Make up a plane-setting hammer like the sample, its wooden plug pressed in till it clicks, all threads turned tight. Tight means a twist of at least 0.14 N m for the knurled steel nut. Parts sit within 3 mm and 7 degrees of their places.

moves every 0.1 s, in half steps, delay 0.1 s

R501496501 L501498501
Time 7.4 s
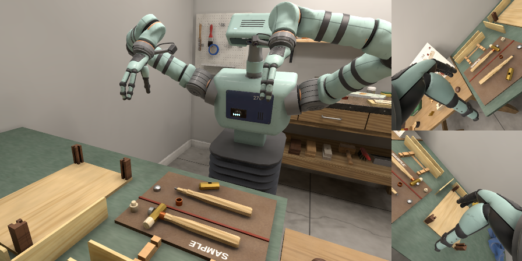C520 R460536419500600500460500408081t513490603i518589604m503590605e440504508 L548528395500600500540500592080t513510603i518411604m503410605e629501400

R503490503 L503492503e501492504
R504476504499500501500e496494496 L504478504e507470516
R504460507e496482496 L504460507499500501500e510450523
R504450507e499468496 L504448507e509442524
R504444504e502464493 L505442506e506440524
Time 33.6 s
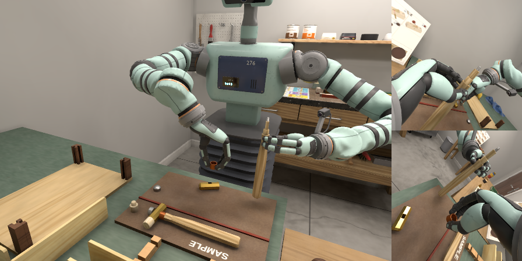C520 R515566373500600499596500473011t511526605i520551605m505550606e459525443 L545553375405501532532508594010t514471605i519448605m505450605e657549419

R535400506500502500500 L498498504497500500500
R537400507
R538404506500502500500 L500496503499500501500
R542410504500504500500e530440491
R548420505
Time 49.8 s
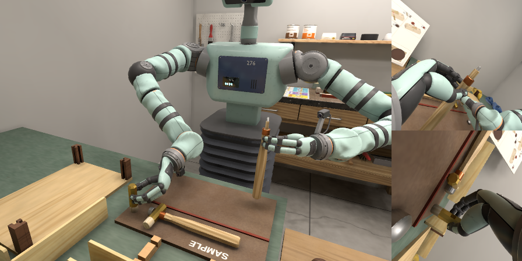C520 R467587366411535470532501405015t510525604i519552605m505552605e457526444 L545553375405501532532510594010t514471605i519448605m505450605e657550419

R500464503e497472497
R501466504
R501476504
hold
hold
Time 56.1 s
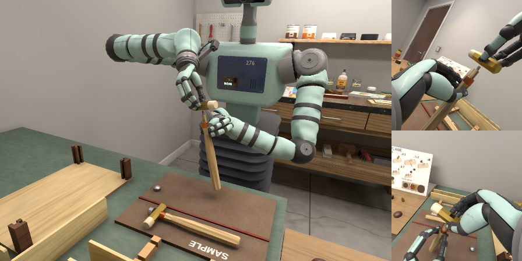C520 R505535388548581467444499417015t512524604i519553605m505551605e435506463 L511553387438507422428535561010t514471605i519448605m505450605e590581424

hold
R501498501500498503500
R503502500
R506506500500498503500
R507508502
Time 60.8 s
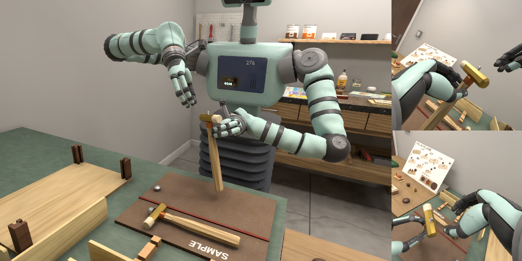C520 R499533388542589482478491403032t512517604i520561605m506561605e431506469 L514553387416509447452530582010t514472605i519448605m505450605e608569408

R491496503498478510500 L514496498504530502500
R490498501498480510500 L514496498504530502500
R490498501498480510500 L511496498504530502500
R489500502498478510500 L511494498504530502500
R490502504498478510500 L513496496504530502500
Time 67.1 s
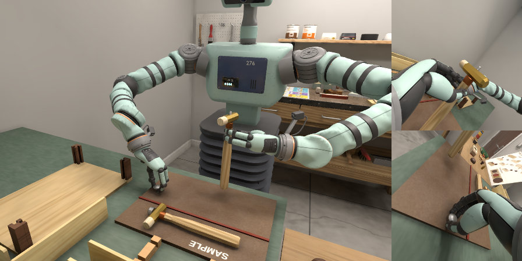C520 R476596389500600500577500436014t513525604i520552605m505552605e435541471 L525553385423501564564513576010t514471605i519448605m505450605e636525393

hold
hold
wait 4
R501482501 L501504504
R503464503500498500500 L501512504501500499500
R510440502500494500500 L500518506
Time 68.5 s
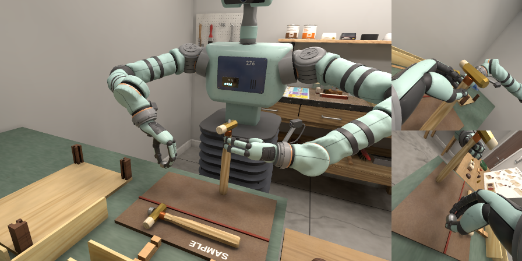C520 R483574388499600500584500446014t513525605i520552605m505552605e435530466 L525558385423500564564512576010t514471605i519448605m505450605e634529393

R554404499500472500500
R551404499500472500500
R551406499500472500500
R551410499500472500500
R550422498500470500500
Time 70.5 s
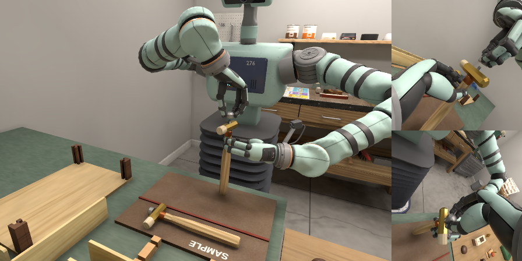C520 R523540386499600498594502535014t513525605i520552605m505552605e469511438 L525559385423500564564512576010t514471605i519448605m505450605e634529393

hold
hold
hold
R497498506
hold
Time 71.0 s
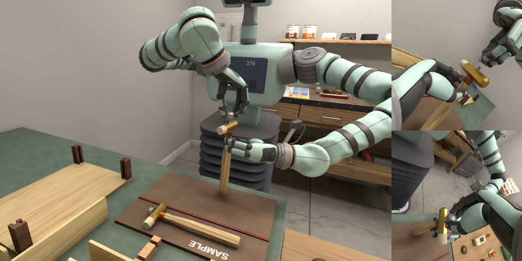C520 R524540386499600498594502535014t513525605i520552605m505552605e469511438 L525559385423500564564512576010t514471605i519448605m505450605e634529393

hold
hold
R498500504
R500502503
R500502503499500501500
R501502504
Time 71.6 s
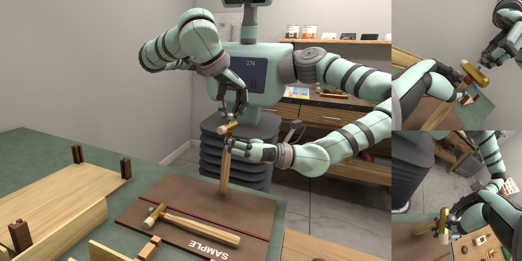C520 R524540386499600498594502535014t513525605i520552605m505552605e469511438 L525559385423500564564512576010t514471605i519448605m505450605e634529393

hold
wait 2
R498498504
R501500504
R501504504
R500504503
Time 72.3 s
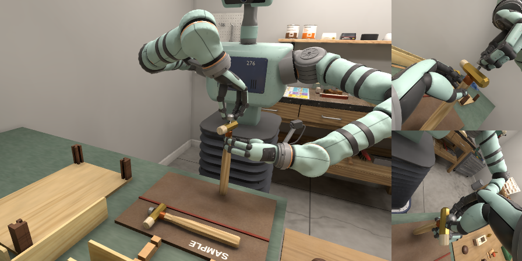C520 R524541386498600498594503535014t513525605i520552605m505552605e468512438 L525559385423500564564512576010t514471605i519448605m505450605e634529393

R498504504
R498504504
hold
hold
R500500503499546501500e463496516
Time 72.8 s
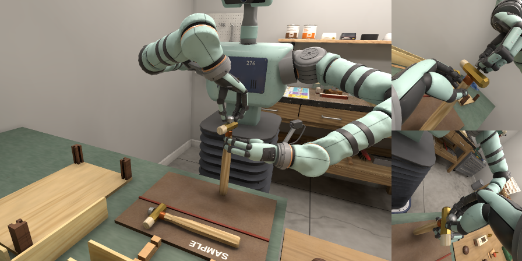C520 R524543387498600498594503535014t513525605i520552605m505552605e468513438 L525559386423500564564512576010t514471605i519448605m505450605e634529393

R500500503499592501500
R497500506499606499500
R498500504499608499500
R500500503499608499500
R501500501499606499500
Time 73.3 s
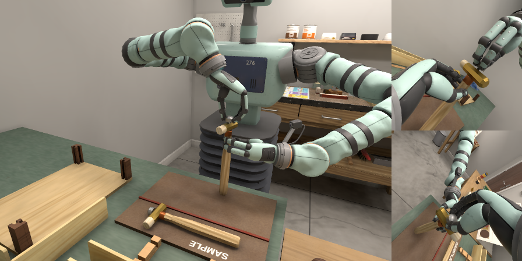C520 R524543387495600500588504452014t512525605i520551604m506551605e454508445 L525559386423501564564512576010t514471605i519448605m505450605e634529393

R501500501497608500500
R501500501497608500500
R500500503497608500500
R500500503497608500500
R501500501497608500500
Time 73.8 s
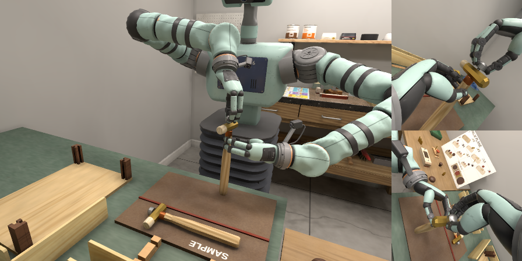C520 R524543387497600503505503400014t512525605i520551604m506552605e458488447 L525559386423500564564512576010t514472605i519448605m505450605e634529393

R500500500499610501500
R499500501499610501500
R497498503497600503500
R498498504497562503500
R500498503499522501500
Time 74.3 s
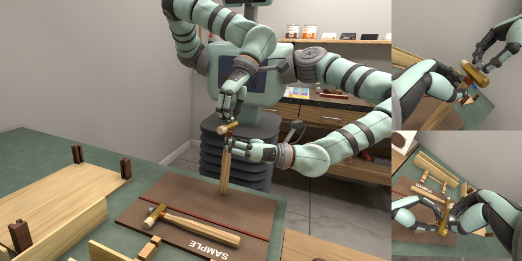C520 R524543386499600503422501438014t512525605i520551605m506552605e486473444 L525559385423500564564512576010t514472605i519448605m505450605e634529393

hold
hold
R498498504500494500500t502508498i499497499m500496498
R501498504499482501500t501503500i500499500m500498500
R500498503499448499500t500499500i500501500m500501500
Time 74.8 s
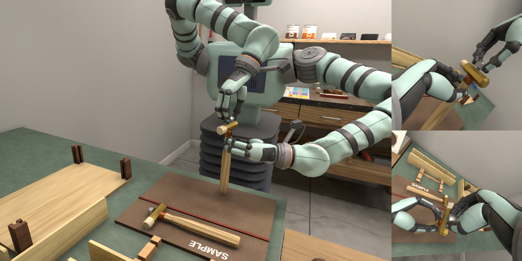C520 R524543386499600502421501438014t512525605i520552605m506552605e489472444 L525559385423500564564512576010t514472605i519448605m505450605e634529393

R498498504497414494500t500498500i500501500m500501500
R496500504496398493500t499498500i500501500m500502500
R496498504496394496500t499498500i500502500m500502500
R497498503496394496500t500495500i500505500m500505500
R500498503496394496500m500506499
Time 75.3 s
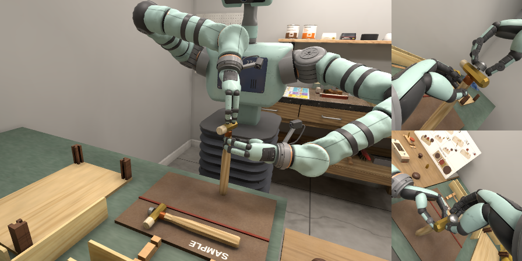C520 R524543387501600500494500400020t512523605i520554605m506556606e464483446 L525559385423501564564512576010t515472605i519448605m505450605e634529393

R500496503495394494500m500504499
R499496501496394493500i500502500m500501500
R496498498497396494500e485588495
R497498500497394494500
R499498501499394496500
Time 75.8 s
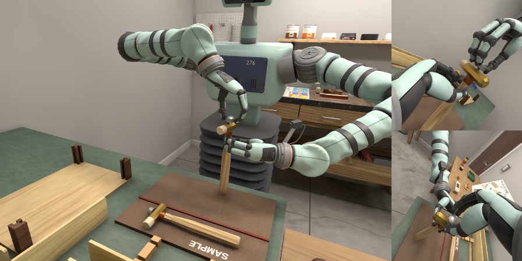C520 R524543386504600501581497441028t512519605i520559605m506560605e450504449 L525559385423500564564512576010t514471605i519448605m505450605e634529393

R501496501499394496500
R501496501499394496500
R501498501499402496500e596512454
R501498504499438499500
Rt500501500
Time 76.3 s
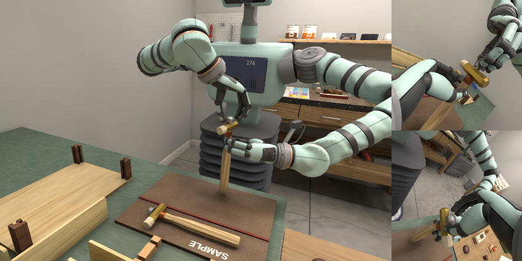C520 R525543386506600505595493531028t512518605i520559605m506560605e467514439 L525559385423500564564512576010t515471605i519448605m505450605e634529393

hold
R496496504500500500500
hold
hold
hold
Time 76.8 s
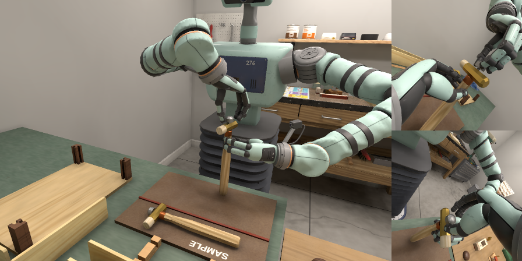C520 R524543386506600505593493535027t512519605i520559605m506560605e470514437 L525559385423500564564512576010t515471605i519448605m505450605e634529393

R501498504
R498498504499500501500t500506500i500496500m500495500
R496500504494502503500
R496498504494504503500t500506500i500496500m500495500
R497498506499504501500t500500499i500496500m500496500
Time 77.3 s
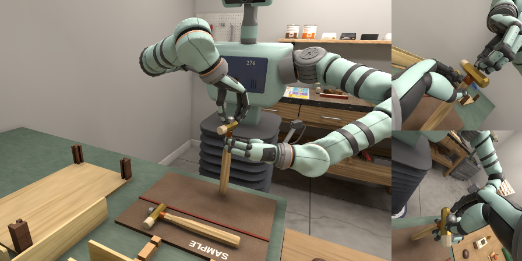C520 R524543386504600502594495534020t512523605i520556605m506555605e469514438 L525559385423500564564512576010t515472605i519448605m505450605e634529393

R498498504500508500500t501505498i500499500m500499499
R500498503500514500500t501509497i500498499m500498498
R500498503500536500500t502514496i499497499m499496498
R498498504500572500500t501512497i499498499m500497499
R497496506497596500500t502511497i499498499m500496499
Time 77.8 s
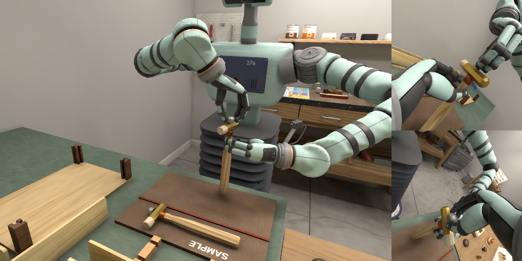C520 R524543386503600501599497511015t512526604i520553605m505553604e464515440 L525559385423500564564512576010t515472605i519448605m505450605e634529393

R497496506497604500500t502511497i500497499
R498498504499604499500t502512497i500496499m500495498e452472534
R503496503497602497500
R503496503499602499500m499494498
R503498503499602499500
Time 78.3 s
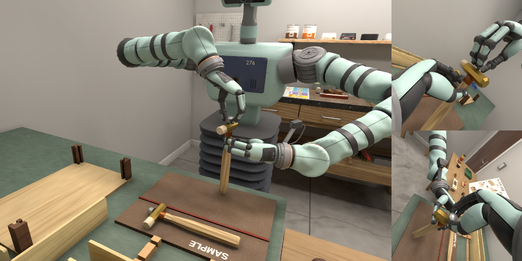C520 R524543387502600497565496424014t512527604i520554604m506553605e449509449 L525559385423500564564512576010t515471605i519448605m505450605e634529393

R501498501497604500500
R500496503499604501500
R500496503499604501500
R500498500499604501500
R500498500500604503500
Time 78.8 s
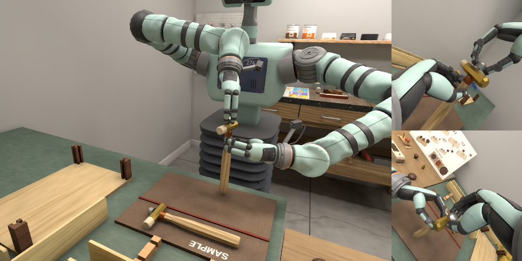C520 R524543387499600495472495404014t512527604i520554604m505553605e462489445 L525559385423500564564512576010t515471605i519448605m505450605e634529393

R499496501501606504500
R497496503498582504500
R497496503498538504500
R497496503
R496496504500502500500t502510497m500496498
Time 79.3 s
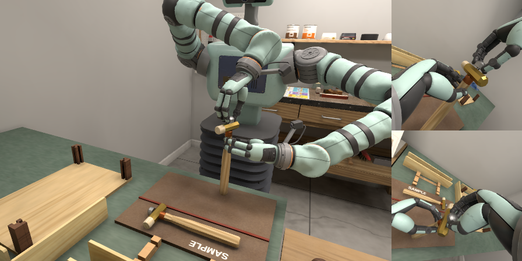C520 R524543386495600497419494442014t512527604i520554604m505553605e486476442 L525559385423500564564512576010t515471604i519447605m505449605e634529393

hold
hold
R501496501500494500500t501505499i499498500m500498500
R500496503500482500500t499500500i500499500m500500501
R498496504501446501500t500499500i500501500m500501500
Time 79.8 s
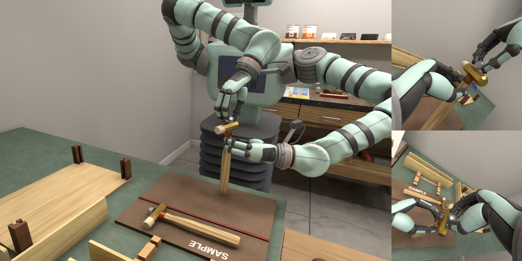C520 R524543386495600497421494439015t513526604i520554605m505553605e486476442 L525559385423500564564512576010t515471604i519447605m505449605e634529393

R496496504503412500500t500499500i500502500m500502500e395554505
R496498504501398499500t500498500i500503500
R497498503500394497500t499498500i500503500m500503500
R497498503500394497500t500497500m500503500
R500498503499394499500i500500499
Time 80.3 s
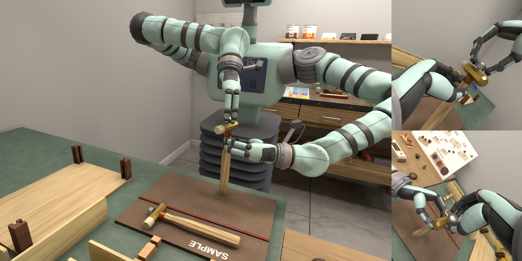C520 R524543387498600496494496400021t512524605i520558605m505557605e462490444 L525559385423501564564512576010t515471605i519447605m505449605e634529393

R500498503499394499500t500496500i500501500m500502500
R499498501501394499500
R497496500501394499500
R499496501500394497500
R500498500502394496500
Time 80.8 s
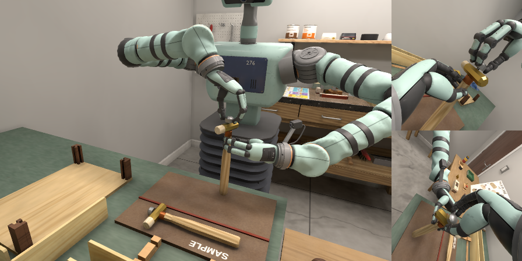C520 R524543387501600497581497441027t512520605i520559605m505559605e449509449 L525559385423500564564512576010t515471605i519447605m505449605e634529393

R501498501503394497500i500501500
R503498503501392499500
R503496503501400499500m501501500
R503496503500438497500
hold
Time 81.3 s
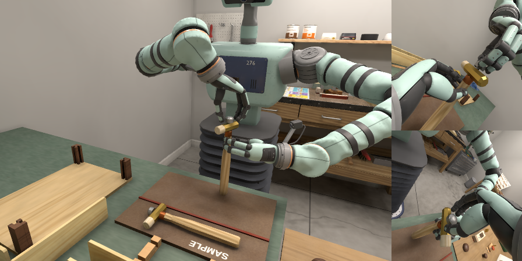C520 R524543386504600502595495531028t512519605i520560605m505559605e466514439 L525559385423500564564512576010t515471605i519447605m505449605e634529393

hold
hold
R500498503501500501500t500503500i500499500m500497500
R503498500503502503500t500505500i500496500m500495500e514506495
R503498500501504501500t500505500e510512496
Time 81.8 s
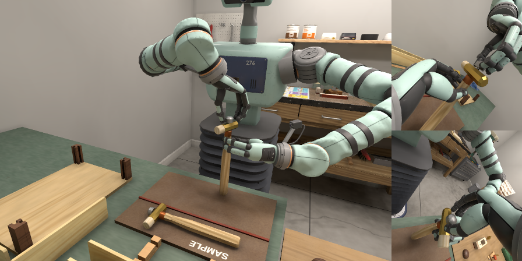C520 R524543386504600502594495535026t512520605i520559605m506559605e469514438 L525559385423500564564512576010t515471605i519447605m505449605e634529393

R501498501500508500500t501500500i500496500m500495500e501512499 L500498503
R498498504500512500500t500499500i500496500
R498496504500522500500t500503499i500501500m500499500
R497498503499554501500t501508498i500499500m499499499
R497498503499586501500t501513497i499498499m499497498
